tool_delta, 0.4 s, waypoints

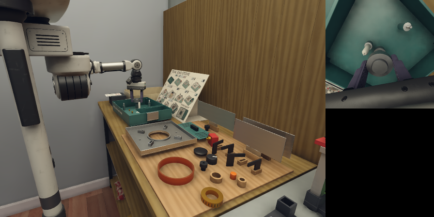R -165 281 1104, 0 100 0, -99 0 16, 51. Base. Camera 1217, 0 29 96, 100 -1 0

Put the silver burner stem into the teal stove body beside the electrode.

R500500517500500501511 B500500500
